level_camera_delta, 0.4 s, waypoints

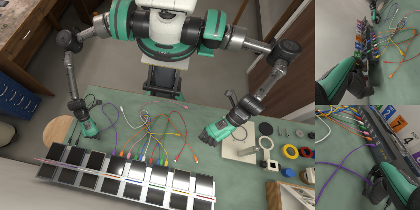R -350 905 232, -6 100 -7, 48 -4 -88, 2, tips 17 34 106, 18 57 108, 7 45 63, -10 42 56, -22 42 51. L 225 678 146, 8 93 -36, 97 0 23, 14, tips 17 -26 106, 17 -68 108, 6 -44 75, -10 -40 66, -21 -39 60. Base. Camera 909, 0 91 42, 100 0 0

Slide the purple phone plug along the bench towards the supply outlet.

R478508496500510500499t501511494i502489494m500500500r500499501l500500500 L500500500500500500501t499501500i500500500m500500499r500500499l500499499 B500501500
